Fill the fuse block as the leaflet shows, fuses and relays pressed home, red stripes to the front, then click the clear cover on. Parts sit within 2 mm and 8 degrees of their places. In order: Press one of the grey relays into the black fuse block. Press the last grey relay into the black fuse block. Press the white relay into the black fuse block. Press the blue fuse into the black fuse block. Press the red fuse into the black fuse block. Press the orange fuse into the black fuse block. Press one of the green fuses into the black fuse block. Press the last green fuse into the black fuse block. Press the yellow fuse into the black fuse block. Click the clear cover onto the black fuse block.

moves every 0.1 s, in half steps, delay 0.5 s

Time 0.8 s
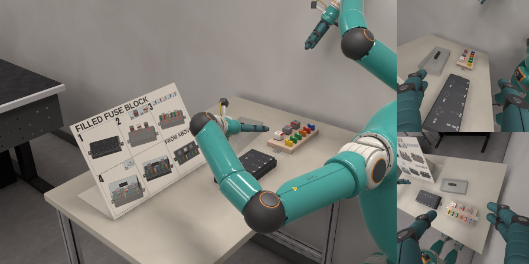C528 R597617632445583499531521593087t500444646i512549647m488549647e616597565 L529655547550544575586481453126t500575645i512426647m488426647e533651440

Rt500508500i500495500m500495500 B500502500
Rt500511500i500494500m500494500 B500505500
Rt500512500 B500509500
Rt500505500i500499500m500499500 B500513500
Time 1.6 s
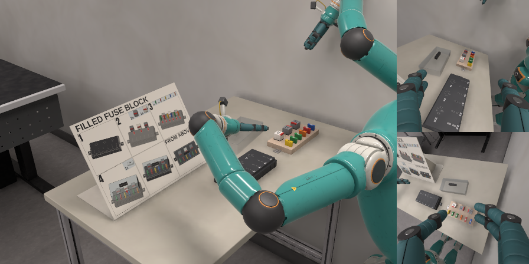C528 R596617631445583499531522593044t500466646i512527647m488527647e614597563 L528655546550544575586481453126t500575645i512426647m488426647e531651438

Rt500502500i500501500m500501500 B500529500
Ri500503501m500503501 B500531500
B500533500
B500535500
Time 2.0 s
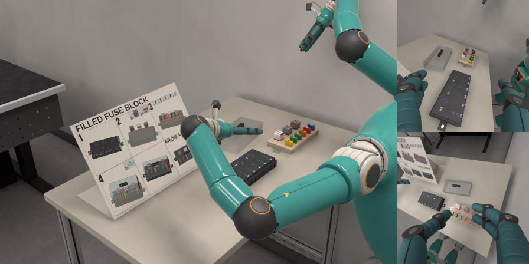C528 R590617624445583499531522593036t500471646i512524647m488524647e608597557 L522655539550544575586481453126t500575645i512426647m488426647e525651432

B500537500
B500537500
B500537499
B500537499
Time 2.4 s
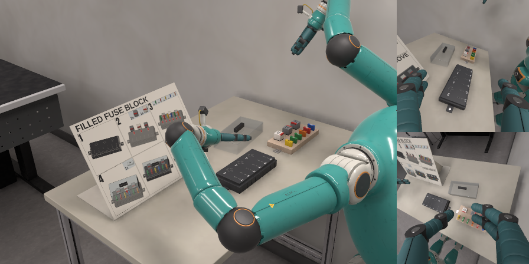C528 R578617614445583499531522593034t500474645i512525647m488525647e598597548 L510655528550544575586481453126t500575645i512426647m488426647e515651423

B500537500
B500536500
B500535500
B500534500
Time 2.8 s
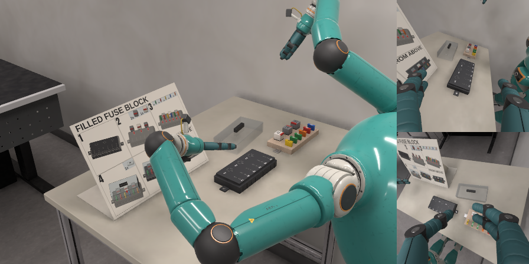C528 R568617603445583499531521593034t500474645i512525647m488525647e587597536 L500655518550544575586481453126t500575645i512426647m488426647e503651411

B500532500
B500529500
B500526500
B500523500
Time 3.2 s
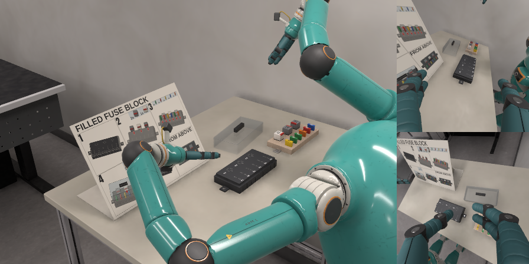C528 R556617592445583499531521593034t500474645i512525647m488525647e575597525 L488655507550544575586481453126t500575645i512426647m488426647e492651400

B500520500
B500517500
B500513500
B500509500
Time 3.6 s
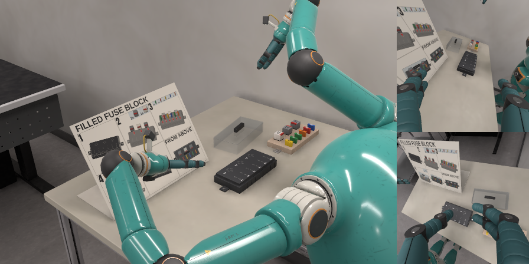C528 R547617583445583499531521593034t500474645i512525647m488525647e566597516 L479655498550544575586481453126t500575645i512426647m488426647e482651391

B500506500
hold
hold
hold
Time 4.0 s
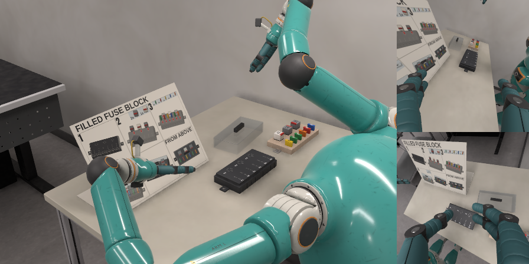C528 R541617577445583499531521593034t500474645i512525647m488525647e560597510 L473655492550544575586481453126t500575645i512426647m488426647e477651385

hold
hold
hold
hold
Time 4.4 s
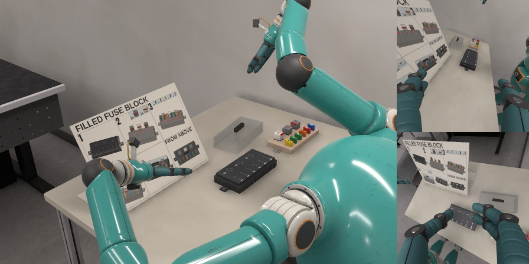C528 R540617576445583499531521593034t500474645i512525647m488525647e559597509 L472655491550544575586481453126t500575645i512426647m488426647e476651384

R503502503499502499500
R506504505498506496500
R509504508498510493500
R512506511497512489500
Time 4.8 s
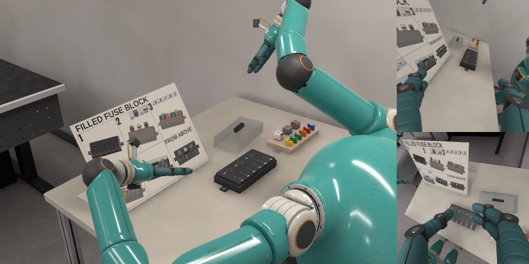C528 R540617576445583499531521593034t500474645i512525647m488525647e559597509 L472655491550544575586481453126t500575645i512426647m488426647e476651384

R515508514497516486500
R519510518495520485500
R523510519495524482500
R526510522497528480500
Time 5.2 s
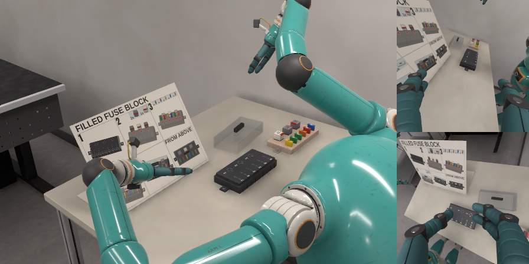C528 R542618578447585501535521591034t500474645i512525647m488525647e559597510 L472655492550544575586481453126t500575645i512426647m488426647e476651384

R530510523498532476500
R536510526498536473500
R540508527499540472500
R543506527501544470500
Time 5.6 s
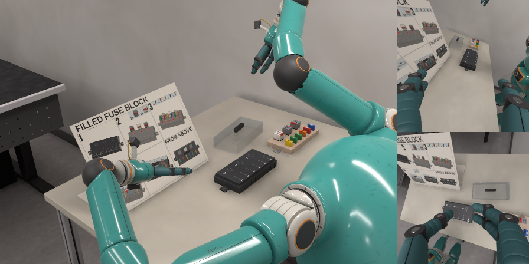C528 R547620582460592505554519582034t500474645i512525647m488525647e558599512 L472655492550544575586481453126t500575645i512426647m488426647e476651384

R546502527503548467500
R549498527508552466500
R553492525510556463500
R556486522514558461500
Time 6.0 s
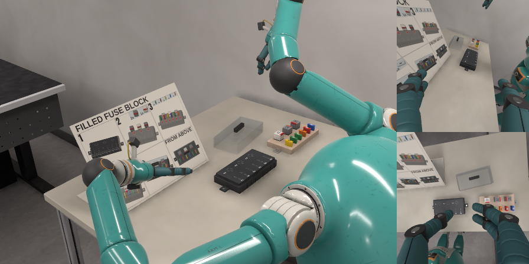C528 R556623588483598512578506563034t500474645i512525647m488525647e555602516 L472655492550544575586481453126t500575645i512426647m488426647e476651384

R554480518521560460500
R551472516526564458500
R548464510531566455500
R544456506538564451500e489540529
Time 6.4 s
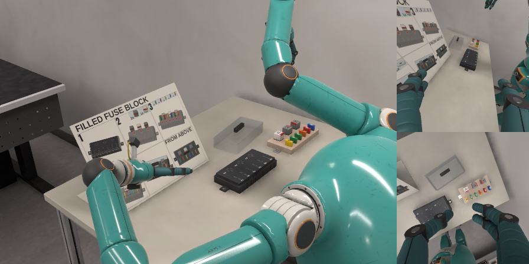C528 R568621594516597518594480526034t500474645i512525647m488525647e553608522 L472655491550544575586481453126t500575645i512426647m488426647e476651384

R535446500545562449500e491542527
R522438494554560446500e491546533
R510434487561558445500e494554530
R492432479566552439500e492556531
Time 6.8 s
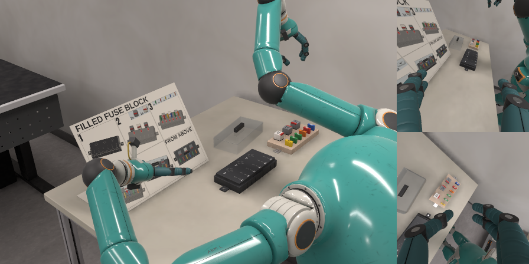C528 R579615596551584520586453480034t500474645i512525647m488525647e550616529 L472655491550544575586481453126t500575645i512426647m488426647e476651384

R474430472572546436500e497558530
R452432466579538431500e498558528
R428438460583532424500e502564530
R405448455582526416500e507570534
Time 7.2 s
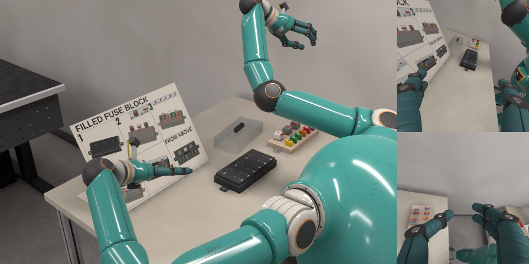C528 R586599595590542513535448422034t500474645i512525647m488525647e548626536 L472655492550544575586481453126t500575645i512426647m488426647e476651384

R393466454571526410500e513572542
R401484465544540412500
R433496484509568432500
R473504505483592465500
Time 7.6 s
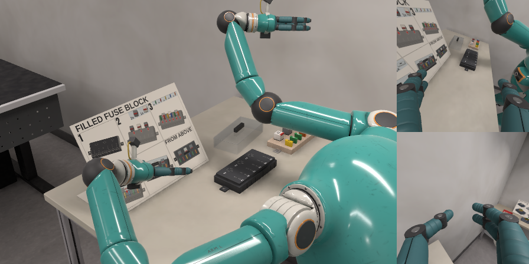C528 R576584587600492497496490401034t500474645i512525647m488525647e548639542 L472655491550544575586481453126t500575645i512426647m488426647e476651384

R499502513479604494500e552546576
R510496512486606509500e560536579
R511488505500606511500e570524580
R510474487518594504500e574506579
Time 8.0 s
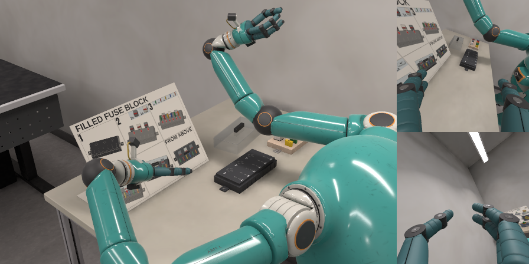C528 R554578579565439455467530411034t500474645i512525647m488525647e553654554 L472655492550544575586481453126t500575645i512426647m488426647e476651384

R505466466534568488500e576486574
R496466452540550472500e577468570
R487472447540540463500e578458560
R480486451536538462500e579456553
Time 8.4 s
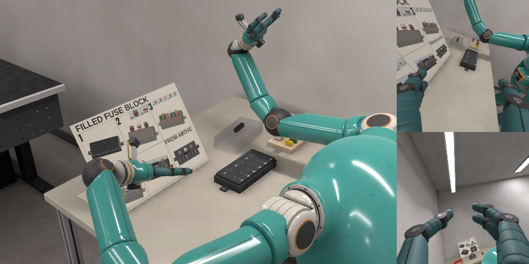C528 R555577580524436427415523452034t500474645i512525647m488525647e566662571 L472655492550544575586481453126t500575645i512426647m488426647e476651384

R473502461534540461500e586460546
R470518474529542461500e587456541
R468528487527544462500e590458533
R467538500524544463500e590460524
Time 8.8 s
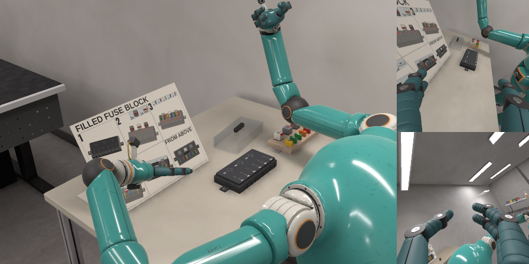C528 R552570568475465410412548506034t500474645i512525647m488525647e582656586 L472655491550544575586481453126t500575645i512426647m488426647e476651384

R471548514522546463500e595456519
R475556526519546466500e597462511
R481562540517546467500e595460504
R490568551515546467500e595462496
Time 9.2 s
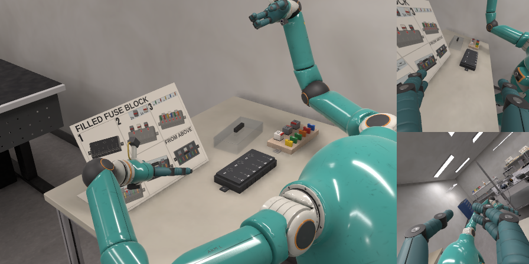C528 R544576563441497419438565544034t500474645i512525647m488525647e602646595 L472655492550544575586481453126t500575645i512426647m488426647e476651384

R499570559512546470500e592466490
R510572568511546471500e589466485
R522574573509544473500e584474481
R532572574506542476500e581472475
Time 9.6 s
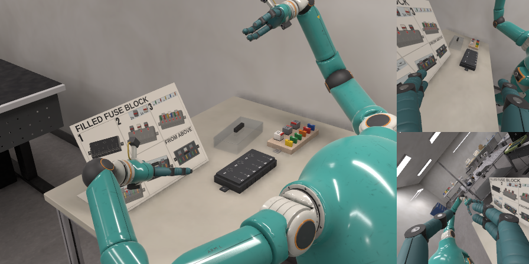C528 R538587569422523442471569566034t500474645i512525647m488525647e622637597 L472655492550544575586481453126t500575645i512426647m488426647e476651384

R539574575506542476500e578472469
R547574575511540477500e574474465
R556574572516534477500e567478464
R556568564521524478500e556482467
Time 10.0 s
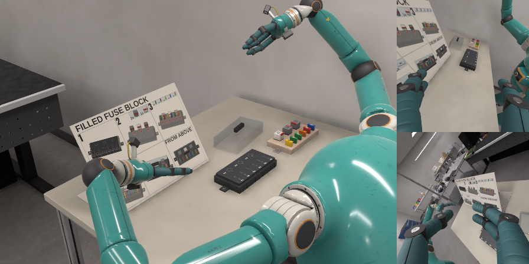C528 R540604585415545474511565575034t500474645i512525647m488525647e642631594 L472655491550544575586481453126t500575645i512426647m488426647e476651384

R552562555522518480500e546488472
R552558547524512481500e542492473
R552554541524508481500
R553552537521508481500
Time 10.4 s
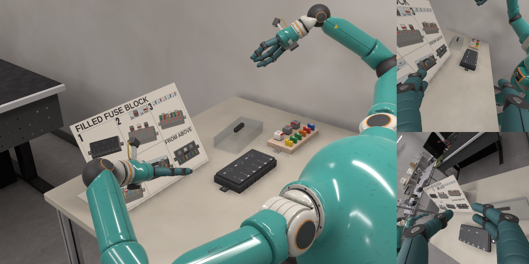C528 R550621602421561502544555571034t500474645i512525647m488525647e659625586 L472655491550544575586481453126t500575645i512426647m488426647e476651384

R553550534516508483500e533500476
R552548530514506485500e531506479
R549544524512504487500
R549544521511504486500
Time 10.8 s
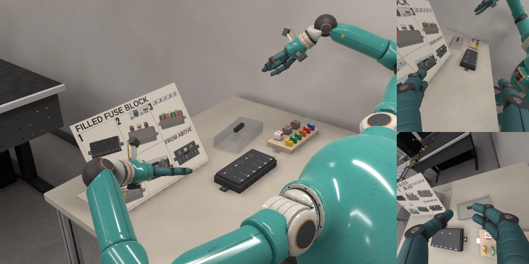C528 R562635613431569522558534574034t500474645i512525647m488525647e668623580 L472655492550544575586481453126t500575645i512426647m488426647e476650384

R546544516508502486500e524508481
R541540512508502488500e522512482
R539536512507502490500e521510484
R536534509505500491500e518508484
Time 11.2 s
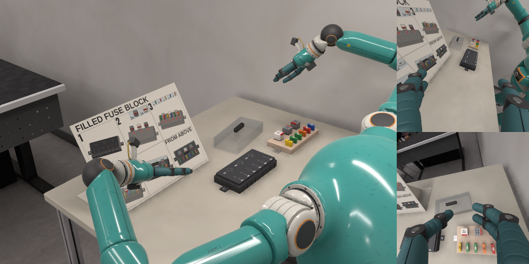C528 R574645620441573533564519574034t500474645i512525647m488525647e676624575 L472655492550544575586481453126t500575645i512426647m488426647e476650384

R531532505504500493500e517510485
R528528502503500491500e514510488
R523524502503500494500e512510490
R520522502503500494500
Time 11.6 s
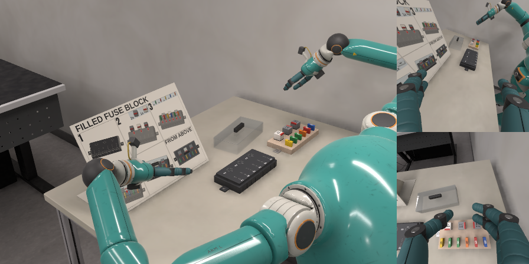C528 R585655623449577539567507574034t500474645i512525647m488525647e681626570 L472655491550544575586481453126t500575645i512426647m488426647e476651384

R514518500501500496500
R511514500
R508510500500500497500
R506506500
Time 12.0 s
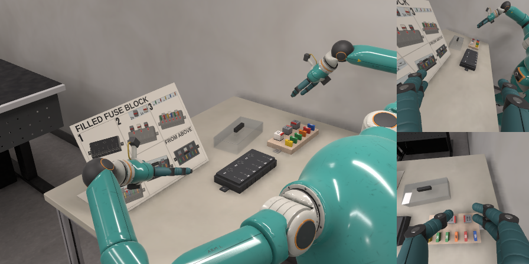C528 R590661624452578540567503574034t500474645i512525647m488525647e684628567 L472655491550544575586481453126t500575645i512426647m488426647e476651384

R503504500
hold
R500500500
hold
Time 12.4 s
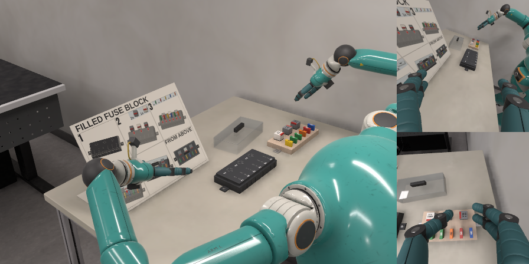C528 R593664624454579541567500574034t500474645i512525647m488525647e686628566 L472655491550544575586481453126t500575645i512426647m488426647e476651384

hold
R497514503499500499500
R494530503497500494500
R490550505493500490500
R487564507488500489500
R488566510488500489500
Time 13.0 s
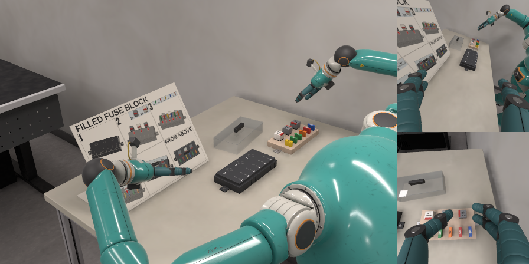C528 R593665624454579541567500574034t500474645i512525647m488525647e686628566 L472655492550544575586481453126t500575645i512426647m488426647e476651384

R489560509493500490500
R493544504494500492500
R496530502
R497514500499500499500
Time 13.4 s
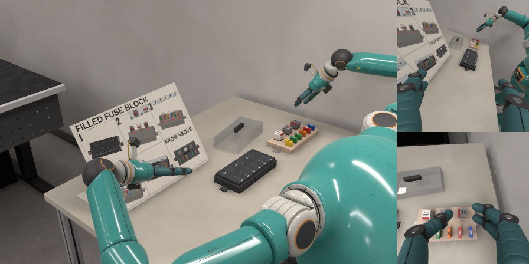C528 R592673625458583537567500574034t500474645i512525647m488525647e682627570 L472655491550544575586481453126t500575645i512426647m488426647e476651384

hold
R500500500
hold
R500502500
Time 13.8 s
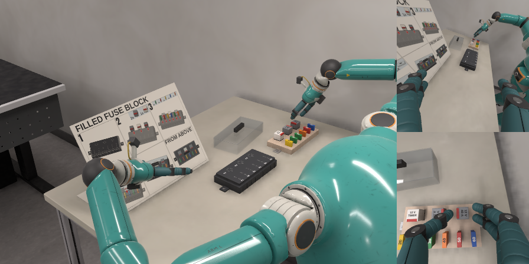C528 R590685626464588532567500574034t500474645i512525647m488525647e677627574 L472655492550544575586481453126t500575645i512426647m488426647e476651384

R500512500499500499500
R500524500
R499528501499502499500
R500524500
R500518500
R500512500
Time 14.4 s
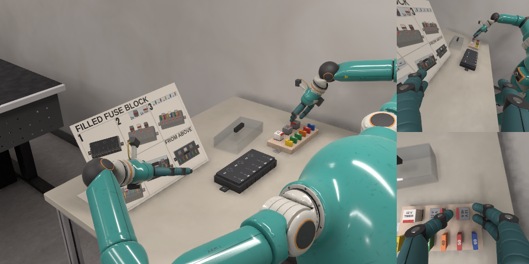C528 R590686626464588532567500574034t500474645i512525647m488525647e677627575 L472655492550544575586481453126t500575645i512426647m488426647e476651384

hold
hold
Rt500504500i500495500m500495500
Rt500505500
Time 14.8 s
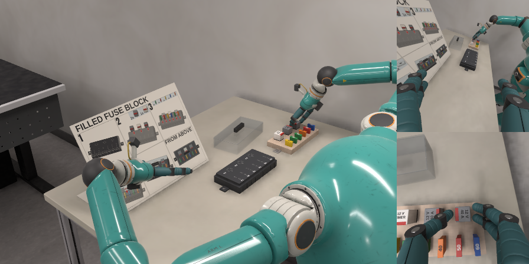C528 R590692626466589531567500574034t500474645i512525647m488525647e676627575 L472655492550544575586481453126t500575645i512426647m488426647e476651384

Rt500505500i500495500m500495500
Rt500505500i500495500m500495500
Rt500504499i500496499m500496499
Rt500512495i500490496m500490496
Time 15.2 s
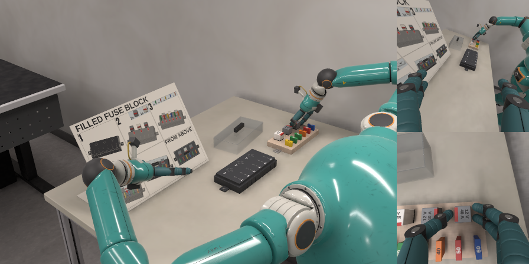C528 R590693626466589531567500574033t500474645i512525647m488524647e676627576 L472655492550544575586481453126t500575645i512426647m488426647e476651384

R500498500t500519491i500485494m500485494
R500484500500498500500t500518492i500487495m500487495
R499464499500496500500t500519492i500485495m500485495
R493448490500486500500t500520492i500484494m500484494
R482442478500474500500
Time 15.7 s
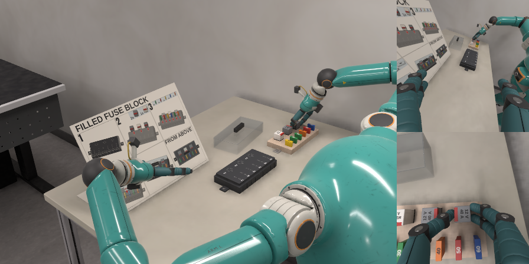C528 R590693626466589531567500574023t500479645i512519646m488519646e676627576 L472655492550544575586481453126t500575645i512426647m488426647e476651384

R465448461500468500500
R449458446501464499500
R443474438501462499500
R442484434500462500500
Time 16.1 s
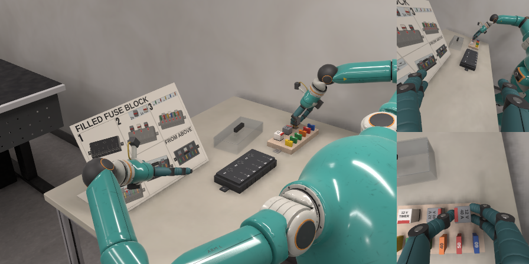C528 R589686625464589529563500577022t500480645i512519646m488519646e677626575 L472655492550544575586481453126t500575645i512426647m488426647e476651384

R440494432500462500500
R437498432500464500500
R437500432500464500500
R439500434500462500500e451490525
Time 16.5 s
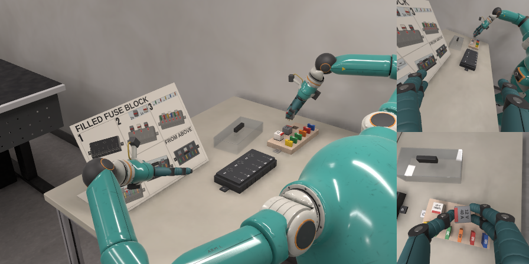C528 R579677614458589519541499591022t500480645i512519646m488519646e674626577 L472655492550544575586481453126t500575645i512426647m488426647e476651384

R437500432500462500500e446486526
R437498432500462500500e443488526
R440502432500462500500e438492524
R439500434500462500500e434492523
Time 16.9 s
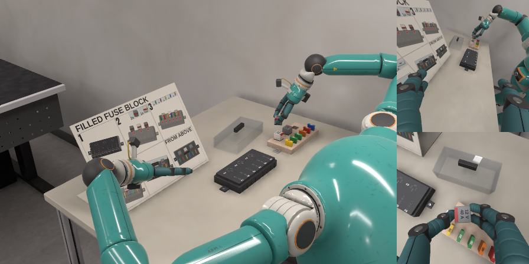C528 R565676599454589507514499599022t500480645i512519646m488519646e666625583 L472655492550544575586481453126t500575645i512426647m488426647e476651384

R439500434500464500500e428492520
R439500434501464501500e424492516
R437502432501462501500
R437502432500462500500
